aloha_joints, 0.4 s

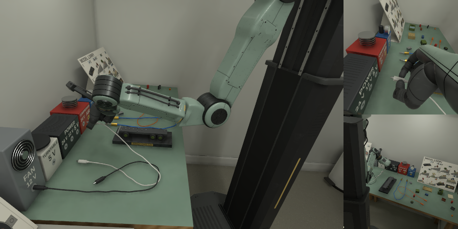R joints -2 13 96 -45 -100 114, 605 -145 870, 42 -19 -89, -41 -91 -1, 0, tips 23 41 128, 25 67 130, 8 54 76, -13 51 68. Torso joints 660. Base. Camera 524 531 1263, -28 -85 -46, -96 27 9
[-0.036, 0.230, 1.683, -0.789, -1.752, 1.983, 0.00, 0.023, 0.041, 0.128, 0.025, 0.067, 0.130, 0.008, 0.054, 0.076, -0.013, 0.051, 0.068, 0.660, 0.000, 0.000, 0.000]

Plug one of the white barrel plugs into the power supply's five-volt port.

[0.029, 0.166, 1.759, -0.771, -1.675, 1.891, 0.00, 0.023, 0.044, 0.127, 0.025, 0.064, 0.129, 0.008, 0.054, 0.076, -0.013, 0.051, 0.068, 0.660, 0.000, 0.000, 0.000]
